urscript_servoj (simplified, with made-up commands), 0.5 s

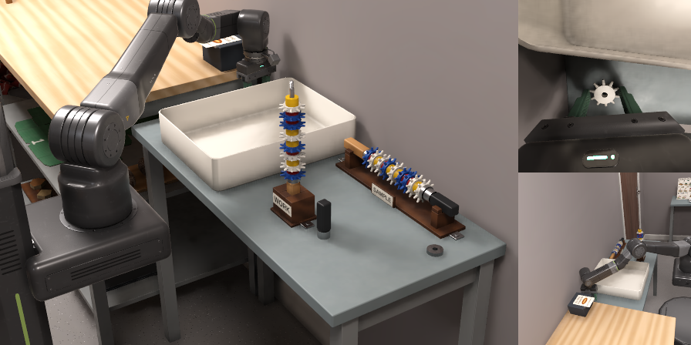R joints -38 80 23 0 77 -63, 698 414 14, 0 0 -100, -98 -19 0, 54. Torso joints 422. Base. Camera -380 -1478 979, 43 76 -49, 86 -51 -4
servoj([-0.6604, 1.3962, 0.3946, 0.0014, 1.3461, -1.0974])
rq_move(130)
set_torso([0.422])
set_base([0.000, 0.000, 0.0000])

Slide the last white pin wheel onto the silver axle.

servoj([-0.6557, 1.2854, 0.4573, 0.0014, 1.3938, -1.0978])
rq_move(153)
set_base([0.000, 0.000, -0.0001])
